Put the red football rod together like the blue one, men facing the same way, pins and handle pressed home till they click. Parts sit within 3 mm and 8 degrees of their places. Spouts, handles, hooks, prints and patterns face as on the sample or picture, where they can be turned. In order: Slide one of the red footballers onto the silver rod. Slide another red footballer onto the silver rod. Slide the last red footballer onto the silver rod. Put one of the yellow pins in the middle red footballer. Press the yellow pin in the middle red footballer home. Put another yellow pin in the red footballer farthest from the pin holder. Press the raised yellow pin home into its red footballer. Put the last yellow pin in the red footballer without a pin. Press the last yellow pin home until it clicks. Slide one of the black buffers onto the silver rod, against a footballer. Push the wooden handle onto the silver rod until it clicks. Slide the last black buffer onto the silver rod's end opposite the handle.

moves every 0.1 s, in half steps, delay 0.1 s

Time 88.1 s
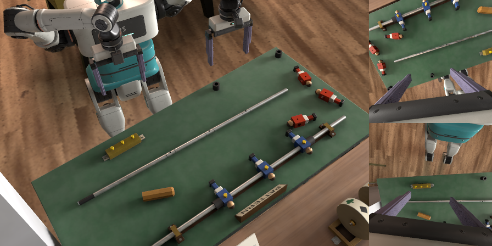C550 R433721475500600500592500539128e361667494 L522728512500600500408500461128e528674586

hold
B500500503
B500500510
B500500519
B500500529
R502500500 L502500502 B500500538
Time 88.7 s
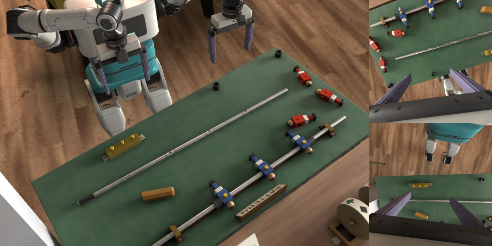C550 R439721477500600500590500544128e366667492 L526728518500600500410500456128e528674592

B500500546
B500500554
B500500560
R502500502 B500500566
L500500502 B500500571
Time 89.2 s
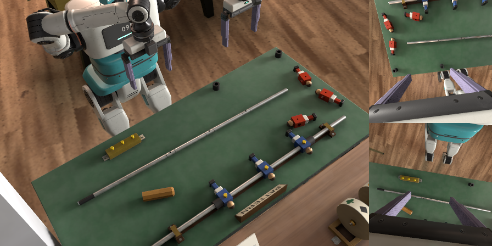C550 R458721485500600500580500560128e382667486 L536728542500600500420500440128e524674612

B500500575
B500500577
B500500578
L500500500 B500500578
B500500577
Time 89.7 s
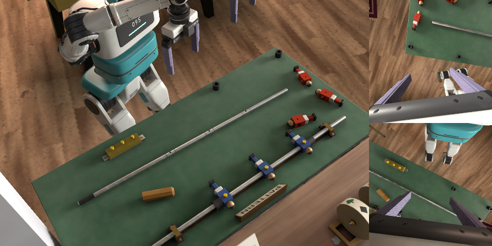C550 R485721504500600500559500581128e411667483 L542728582500600500441500419128e511674645

B500500575
B500500571
B500500567
B500500561
B500500554
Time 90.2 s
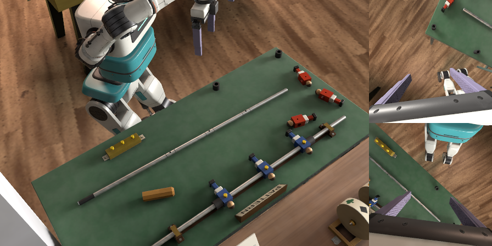C550 R504721529500600500534500594128e439667488 L537728619500600500465500406128e489674671

R500500498 B500500547
L500500498 B500500539
B500500530
B500500521
R498500498 L500500498 B500500511
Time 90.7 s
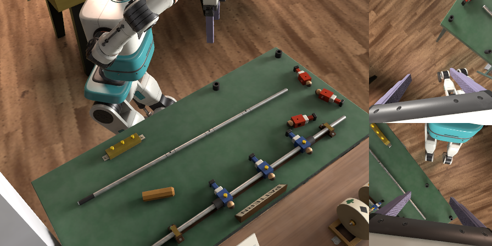C550 R511721544500600500519500598128e455667495 L530728638500600500480500402128e473674684

B504500503
B515500500
B529500500
B537500500
B535500500
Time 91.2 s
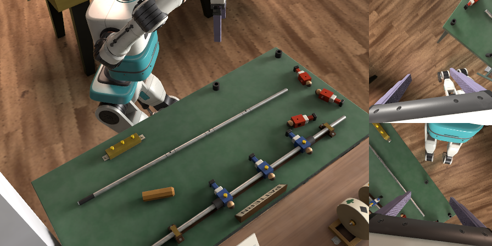C550 R519721543500600500518500598128e462667494 L538728638500600500482500402128e477674684

B521500500
L496496499 B507500497
B500500490
B501500479
R503502496 B505500468
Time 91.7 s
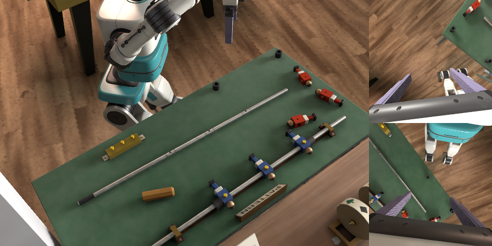C550 R526721540500600500520500598128e472667491 L547728634500600500479500402128e489674681

B508500458
B509499449
L500500498 B510499441
R498500498 L501500496 B512499434
B513500429
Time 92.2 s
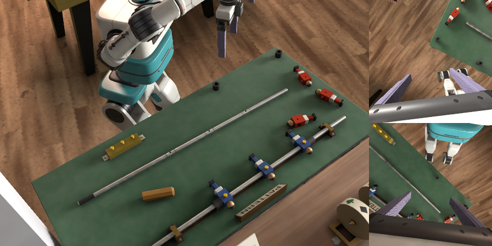C550 R521721519500600500538500592128e459667483 L560728607500600500461500408128e509674667

B513500426
B513499424
B513499424
B513499425
L500500500 B513499428
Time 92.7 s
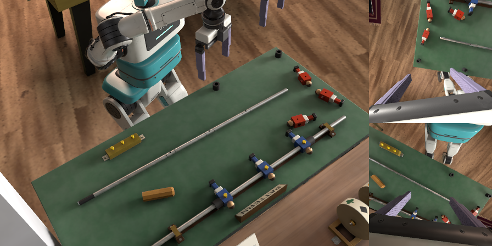C550 R507721491500600500563500577128e437667475 L569728564500600500436500423128e538674636

B512499433
B511499439
B509499446
L500500502 B508500455
B506500465
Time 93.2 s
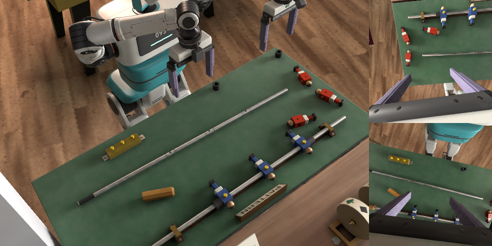C550 R489722472500600500580500560128e416667472 L567729528500600500420500440128e554674603

L502500502 B504500475
R502500502 L502500502 B502500486
hold
L502500502
R502500500
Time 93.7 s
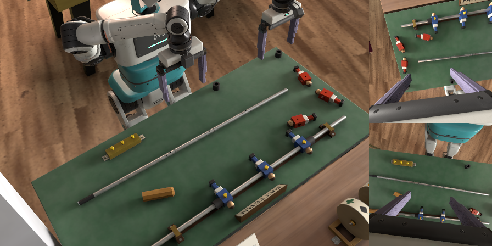C550 R484721468500600500584500555128e410667473 L565728519500600500416500446128e558674593

hold
hold
hold
R481516489502514500460 L504512527500490500500
R461532476504528503460 L510526558500478500500
R441548463506542503460 L514536587500468500500
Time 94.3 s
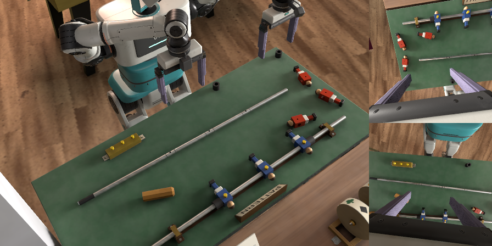C550 R481724466500600501588500548127e409668472 L566730524500600500419500441128e558675595

R428560455508554503460e431518476 L517544606500462500500
R420564452510558501460e424520479 L518550614500458500500
R426560453508556501460e428524481 L516548610502460500500
R450542468506538501460e453518489 L509532574502474500500
R476520484504518501460 L505516535502486500500
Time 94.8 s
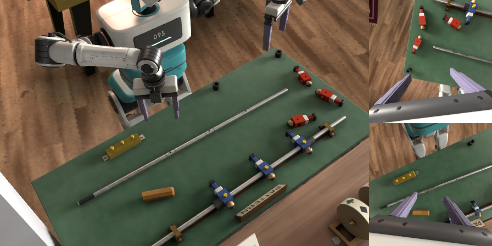C550 R462740454500600509600500501088e390673466 L570743551500600499445499417128e563694622

R487510490500510500500 L505510521504492501500
R489510492500508502460 L503508519504494501500
R489510492502508500500 L504506517502494500500
R489510492502508500500 L504506517500494500500
R489510492500508500500 L501508518500494500500
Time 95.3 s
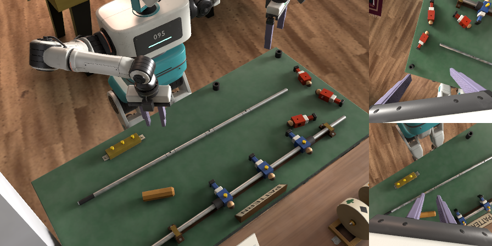C550 R458743451501599510600500491040e386675465 L571745557500600500451500413128e563703627

R489508494500508500500e487512494 L501508518500494500500
R489508494502510500500e485518490 L504508517500494500500
R487510492502510500500e487516492 L504508517502494500500
R487512490500508500500e487512494 L504506517502494500500
R489510492500508500500 L501506518500494500500e496518512
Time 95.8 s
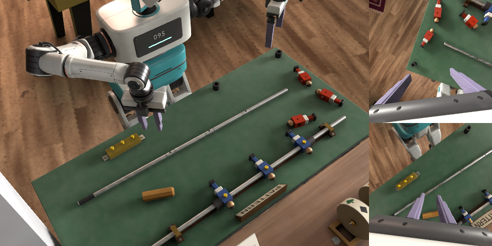C550 R455746449502599511598500482040e382679463 L572747562500600500457500410128e564712629

R489510492502508500500 L501508518500494500500e492508515
R487510492502510500500 L504508517500494500500e489500517
R487510492502510500500 L503508519500492498500e487496520
R487512492502510498500e483518491 L503508521500492500500e482490524
R485512492500510498500e481524491 L503510521500492500500e476476529
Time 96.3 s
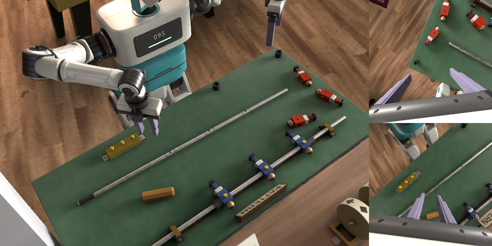C550 R452749447503599512596500473040e379681463 L573749567501600500463500407128e562714633

R485512490500510500500e483520493 L503512521500492500500e471466530
R487512490502512500500 L503510521500492500500e472470526
R487512492502512500500 L503508521500492500500e472474526
R485512490502510500500 L503510521500492500500e475478521
R487510490500510498500 L503510521500492500500
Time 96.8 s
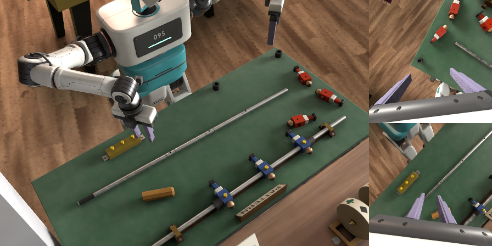C550 R448752444505599513593500463040e374686461 L574752572500600500470500405128e555707641

R487512490500510498500 L505510521500492500500
R485512492502510500500 L503508521500492500500
R476522484504520501500e476526497 L506512499500488500460
R453542465505538497500e446558496 L514522447500480500460
R442552457505546495500 L516524417502478500460
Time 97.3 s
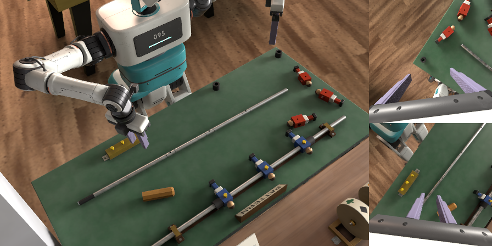C550 R442757440508599514586500449040e369690461 L575755574500600500480500402128e550704645

R460538472505532497500 L509516439502486500500
R481516489502516500500 L507508469498494500460
R487508494500508500500 L505502481498496498460
R487510490500508500500 L503502480500496498474
R489512490500510500500 L501504478500498500500e518534470
